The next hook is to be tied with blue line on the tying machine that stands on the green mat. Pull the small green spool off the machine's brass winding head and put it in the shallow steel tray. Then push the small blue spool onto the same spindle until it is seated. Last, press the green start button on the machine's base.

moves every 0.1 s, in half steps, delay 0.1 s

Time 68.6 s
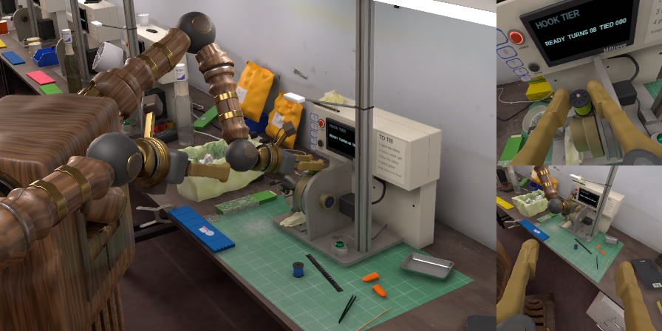C524 R469616510539541582588509454100e402598403 L527676641577536552556500417024e456595651

L496472500
L494466501
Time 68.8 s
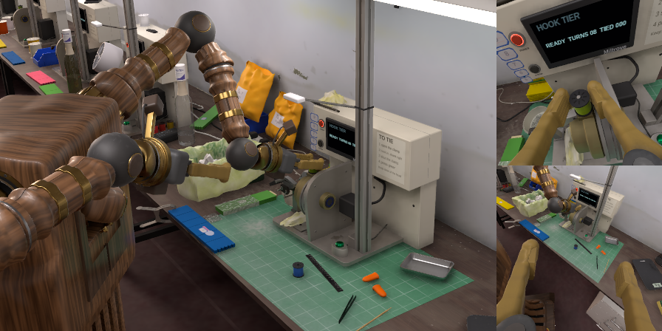C524 R469616511539541582588509454100e402598403 L527675641577536552556500417024e456595651

L495466503
L497464504
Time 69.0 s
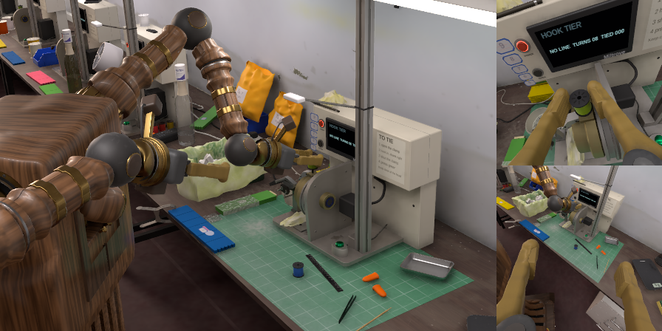C524 R469616510539541582588509454100e402597403 L527672641577536552556500417024e454593651

L497466502
hold
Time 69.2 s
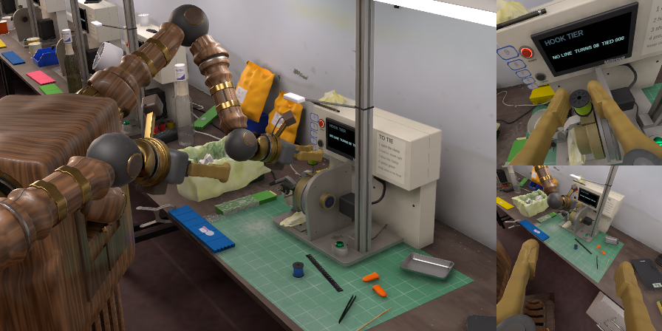C524 R469616510539541582588509454100e402598403 L527669641577536552556500417024e452591652

hold
L496496505
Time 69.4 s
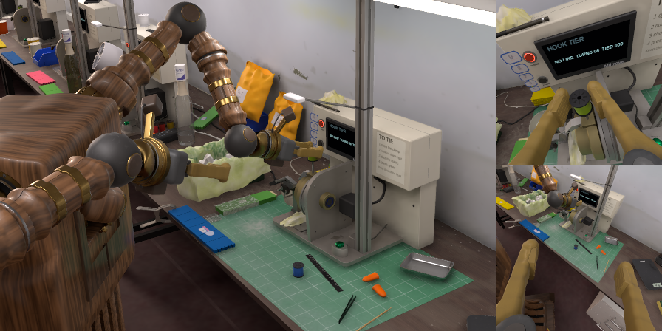C524 R469616510539541582588509454100e402598403 L527668641577536552556500417024e451590652

hold
hold
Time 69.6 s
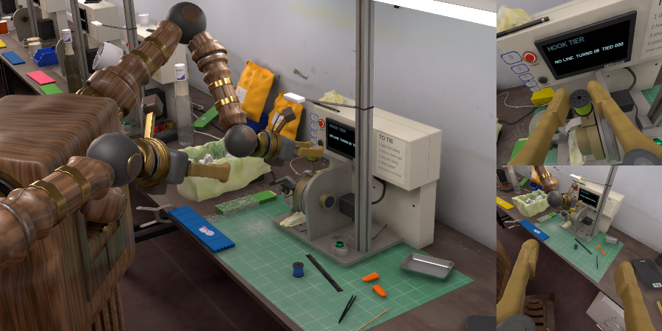C524 R469616510539541582588509454100e402598403 L527668641577536552556500417024e451590652

L479496491
L464498477
